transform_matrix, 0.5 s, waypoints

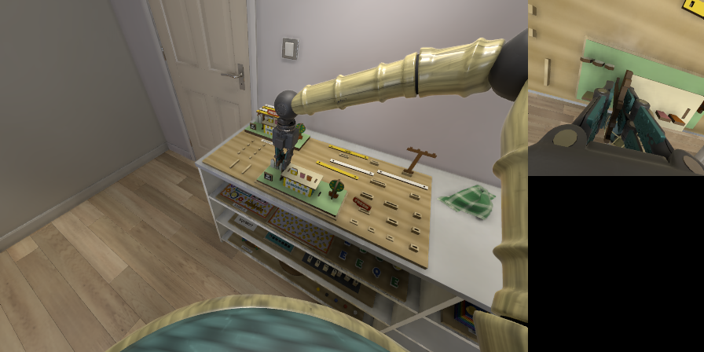R 742 29 122, 0 0 -100, -40 -92 0, 17. Base. Head 9 44. Camera 132 12 629, 71 11 -69, 15 -99 0
matrix: 0.918 -0.397 -0.001 0.742 -0.397 -0.918 -0.002 0.029 0.000 0.003 -1.000 0.122; gripper: 0.017
base: 0.000 0.000 0.000
head: 0.151 0.768

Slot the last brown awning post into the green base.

matrix: 0.938 -0.347 -0.001 0.745 -0.347 -0.938 -0.002 0.016 0.000 0.002 -1.000 0.195; gripper: 0.034
head: 0.153 0.768
